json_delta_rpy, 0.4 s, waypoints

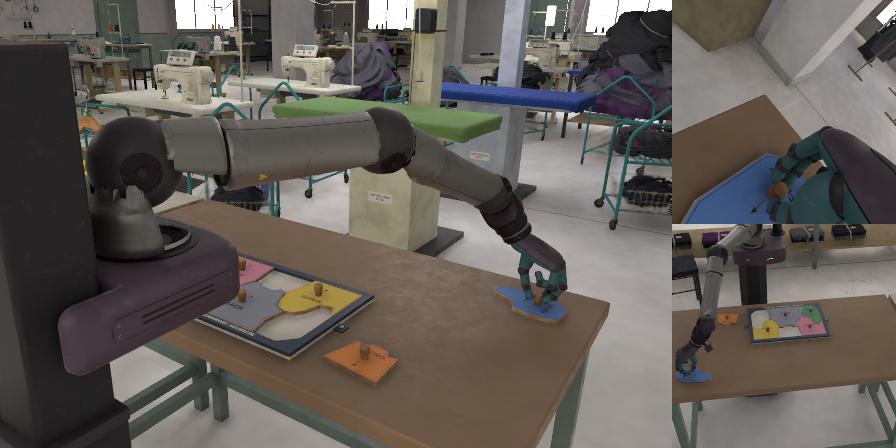R 734 -337 32, 0 0 -100, 34 -94 0, 15, tips 15 31 124, 24 60 126, 6 62 125, -10 40 66, -22 39 59. Base. Camera -372 -614 554, 77 54 -33, 58 -81 1

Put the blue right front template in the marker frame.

{"arm": {"position": {"x": -0.1, "y": 0.1, "z": -3.1}, "grip": 0.00, "thumb": {"thumb_x": 0.9, "thumb_y": 9.1, "thumb_z": -2.5}, "index": {"index_x": -1.4, "index_y": -7.4, "index_z": -2.2}, "middle": {"middle_x": 0.1, "middle_y": -5.1, "middle_z": -1.5}, "ring": {"ring_x": 0.0, "ring_y": 0.0, "ring_z": -1.0}, "little": {"little_x": 0.2, "little_y": 0.1, "little_z": 0.0}}, "base": {"forward": -0.1, "left": 0.0, "turn_left": 0.0}}
